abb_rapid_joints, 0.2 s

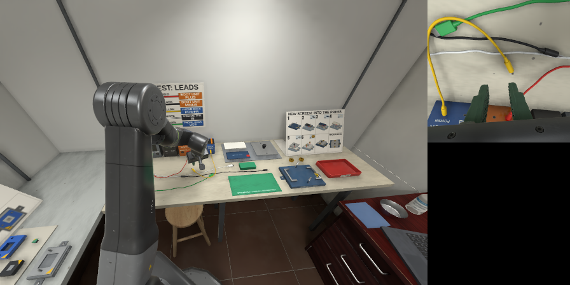R joints 66 41 84 20 36 -45, 279 -531 76, 33 -23 -92, 58 82 0, 27. Torso joints 460. Base. Camera -124 -76 666, 43 -68 -60, -85 -53 0
MoveAbsJ [65.9,40.8,84.4,20.1,35.7,-45.2], vmax, fine, tool0;
g_MoveTo 27.2;
Set_torso [460.0];
Set_base [0.0,0.0,0.0];

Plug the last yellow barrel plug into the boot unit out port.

MoveAbsJ [65.6,39.9,87.1,22.1,34.7,-49.1], vmax, fine, tool0;
Set_base [0.1,-0.1,0.0];
